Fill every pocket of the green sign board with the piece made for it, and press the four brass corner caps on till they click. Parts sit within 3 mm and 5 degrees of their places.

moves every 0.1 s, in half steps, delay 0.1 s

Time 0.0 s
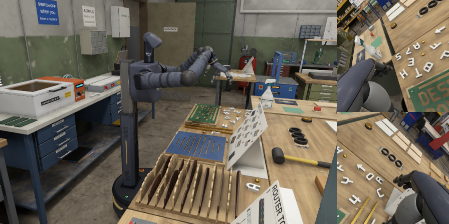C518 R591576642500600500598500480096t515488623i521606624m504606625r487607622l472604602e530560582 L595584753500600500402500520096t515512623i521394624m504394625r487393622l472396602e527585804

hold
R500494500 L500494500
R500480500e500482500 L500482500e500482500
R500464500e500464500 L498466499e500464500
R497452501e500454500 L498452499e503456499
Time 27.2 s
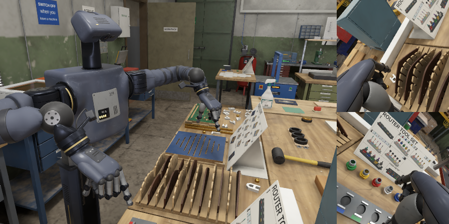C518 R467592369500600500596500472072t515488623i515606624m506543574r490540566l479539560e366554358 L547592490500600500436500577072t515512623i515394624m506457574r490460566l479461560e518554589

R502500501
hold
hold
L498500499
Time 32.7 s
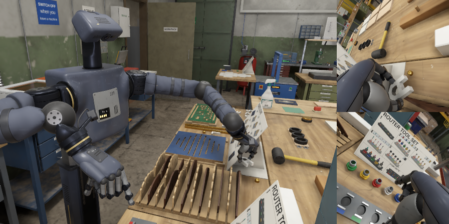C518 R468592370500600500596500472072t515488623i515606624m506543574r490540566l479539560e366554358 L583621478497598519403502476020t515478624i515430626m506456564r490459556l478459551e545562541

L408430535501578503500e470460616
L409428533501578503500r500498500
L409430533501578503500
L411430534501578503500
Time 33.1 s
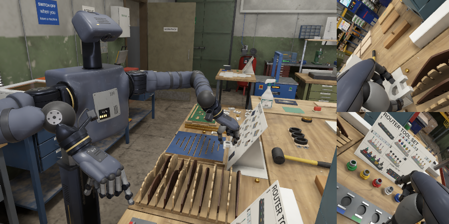C518 R468592370500600500596500472072t515488623i515606624m506543574r490540566l479539560e366554358 L566607484507598519404502527021t515478624i515430626m506455563r490458556l478458551e539556560

L419436529501572503500
L430446525501562503500
L450460519501546503500
L468472512500532504500
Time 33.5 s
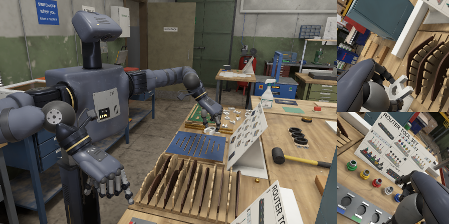C518 R468592370500600500596500472072t515488623i515606624m506543574r490540566l479539560e366554358 L549594491515598514430501572021t515478624i515430626m506455563r490457556l478458551e524553583

L484484504498518503500
L495494501499506502500
hold
hold
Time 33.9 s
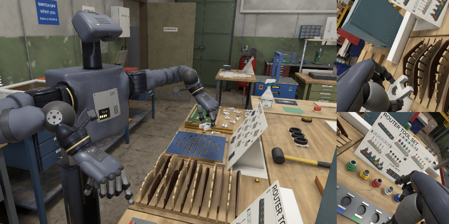C518 R468592370500600500596500472072t515488623i515606624m506543574r490540566l479539560e366554358 L547592492515598512436500577021t515478624i515430626m506455563r490457556l478458551e522553585

hold
B500500504
B500500512
B500500523
B500500534
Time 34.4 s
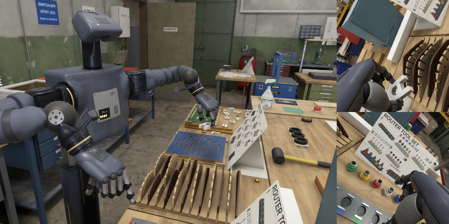C518 R470592371500600500597500475072t515488623i515606624m506543574r490540566l479539560e371554356 L546591494515598513435500576021t515478624i515430626m506455563r490457556l478458551e519553589

R502500504 L501500503 B500500543
B500500552
R502500501 L501500503 B500500559
B500500565
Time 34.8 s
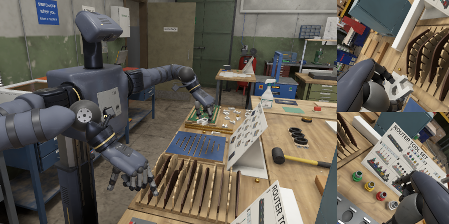C518 R487592380500600500599500488072t515488623i515606624m506543574r490540566l479539560e392554350 L545592512513598515425500566021t515478624i515430626m506455563r490457556l478458551e502553603

L499500502 B500500571
B500500575
R501498503 B500500578
B500500579
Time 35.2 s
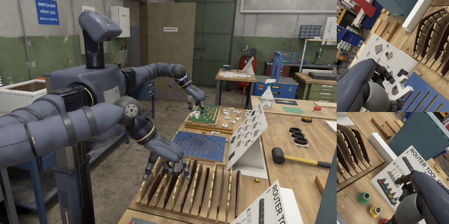C518 R509592397500600500599500510072t515488623i515606624m506543574r490540566l479539560e424553348 L536592539509598517412500548021t515478624i515430626m506455563r490457556l478458551e474553619

B500500580
B500500578
R498500499 B500500576
B500500571
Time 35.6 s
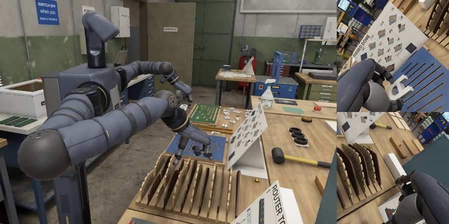C518 R528592421500600500594500533072t515488623i515606624m506543574r490540566l479539560e457553353 L521592566505598519403500526021t515478624i515430626m506455563r490457556l478458551e442553628

B500500566
B500500559
B500500552
R499500497 B500500543
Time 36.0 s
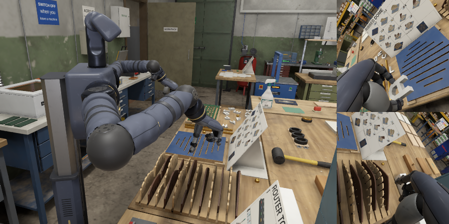C518 R539592444500600500586500551072t515488623i515606624m506543574r490540566l479539560e481553362 L504592585501598519400500506021t515478624i515430626m506455563r490457556l478458551e416553630

B500500534
L501498498 B500500524
B500500514
R500500496 L502500497
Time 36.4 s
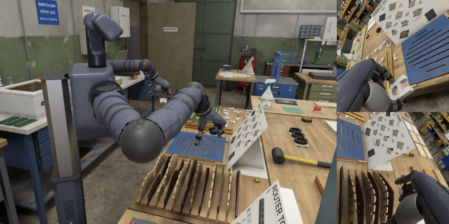C518 R542592455500600500581500559072t515488623i515606624m506543574r490540566l479539560e491554368 L495592592500598519400500497021t515478624i515430626m506455563r490457556l478458551e405553630

hold
L501500498
hold
R499500502
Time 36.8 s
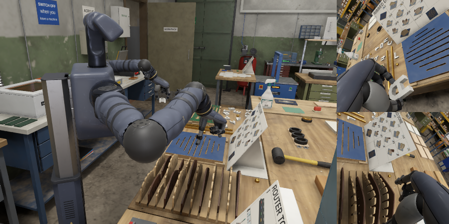C518 R543592455500600500581500559072t515488623i515606624m506543574r490540566l479539560e490554367 L495592592499598519400500497021t515478624i515430626m506455563r490457556l478458551e406553630

hold
hold
hold
R518514508502506501500t500506502i500494502
R540530518503512502500t500512502i500489502
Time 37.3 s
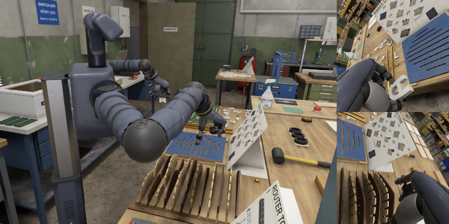C518 R544593456500600500582500558070t515489623i515604624m506543574r490540566l479539560e492554368 L495591592499598519400500497021t515478624i515430626m506455563r490457556l478458551e406553630

R563546527505516503500t500511501i500488501
R580558534506520501500t500511500i500489500
R590566540506524501500t500509499i500490499
R596572541508528502500t500510500i500489500
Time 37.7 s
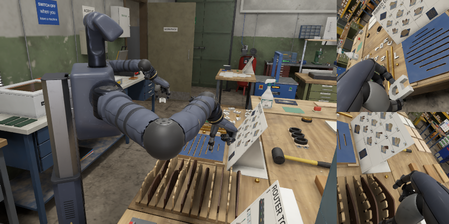C518 R557603462498600504588500547049t515503625i515590626m506543574r490540566l479539560e500555373 L495592592499598519400500497021t515478624i515430626m506455563r490457556l478458551e406553630

R598574542509528501500t500512500i500488500e568520562
R597574544508528498500t500511500i500495500
R599570545508528498500t500508500i500495500
R599574545510528499500t500502500i500497500
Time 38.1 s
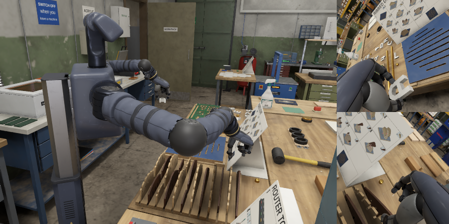C518 R581621473498599511597499526029t515517625i515578625m506543574r490540566l479539560e519562391 L495592592499598519400500497021t515478624i515430626m506455563r490457556l478458551e406553630

R598574542510528499500t500498500i499500500
R596574541508528498500t500506499i500492499m500500499r500500499l500500499
R585574537506528497500t500502500i500499500m500501500r499500500l499500500
R568572530506524497500t500507499i501493499m500500499r500500499l500500499e522540577
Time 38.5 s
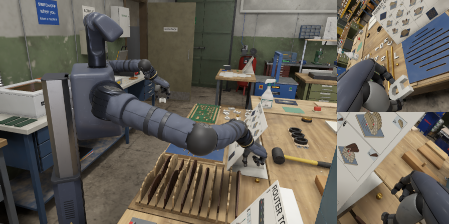C518 R602637482501599517600498506023t515520624i515572625m506543574r490540566l479539559e528572410 L495592592499598519400500497021t515478624i515430626m506455563r490457556l478458551e406553630

R545562519506518497500t500499500i500502500m500500501r500500501l500500501e513532558
R525548510505514496500t500498500l501500500e506526538
R510528503
hold
